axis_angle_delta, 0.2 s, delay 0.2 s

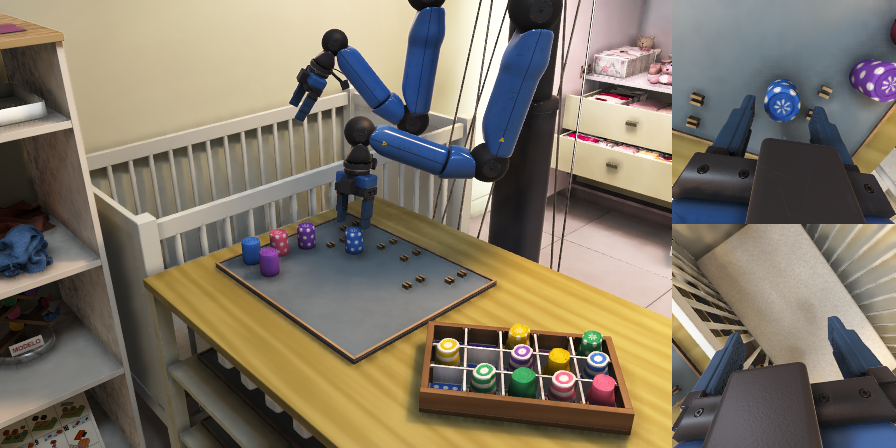R 405 -394 1026, 46 -25 -85, -23 -96 16, 94. L 449 50 855, 13 7 -99, 44 -90 0, 63. Base. Camera 1108 1369 1555, -38 -82 -43, -90 43 -3

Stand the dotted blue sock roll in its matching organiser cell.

right position: 0.0 0.0 0.0
left position: 0.0 0.1 -2.2; rotation: -0.93 -0.14 -0.34 0.2
base: 0.0 0.0 0.0
